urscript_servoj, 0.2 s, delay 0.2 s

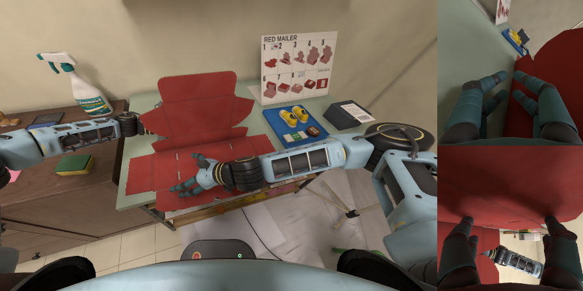R joints 80 35 -103 133 -150 40 144, 345 117 28, 30 73 -61, -92 38 0, 112, tips 19 -67 131, 19 64 132, -19 67 131, -19 -66 131. L joints 88 54 -113 90 1 42 -153, 526 120 54, 16 -95 -26, -66 -30 69, 7, tips 19 12 131, 19 -12 131, -19 -12 131, -19 12 130. Torso joints 583. Base. Head -1 52. Camera 122 35 465, 62 -4 -79, -2 -100 3
servoj([1.4001, 0.6179, -1.8015, 2.3174, -2.6112, 0.7023, 2.5172]) # right
rq_move(0) # right
set_thumb([0.019, -0.067, 0.131]) # right
set_index([0.019, 0.064, 0.132]) # right
set_middle([-0.019, 0.067, 0.131]) # right
set_ring([-0.019, -0.066, 0.131]) # right
servoj([1.5432, 0.9417, -1.9751, 1.5624, 0.0251, 0.7339, -2.6779]) # left
rq_move(238) # left
set_thumb([0.019, 0.012, 0.131]) # left
set_index([0.019, -0.012, 0.131]) # left
set_middle([-0.019, -0.012, 0.131]) # left
set_ring([-0.019, 0.012, 0.130]) # left
set_torso([0.583])
set_base([0.000, 0.000, 0.0000])
set_head([-0.0209, 0.9083])

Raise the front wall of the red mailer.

servoj([1.3814, 0.6128, -1.8013, 2.3057, -2.6237, 0.7006, 2.5335]) # right
rq_move(28) # right
set_thumb([0.023, -0.061, 0.133]) # right
set_index([0.019, 0.059, 0.134]) # right
servoj([1.6516, 0.9809, -2.0464, 1.7693, -0.0528, 0.5918, -2.5863]) # left
set_thumb([0.019, 0.012, 0.132]) # left
set_ring([-0.019, 0.014, 0.130]) # left
set_base([0.000, 0.000, -0.0001])
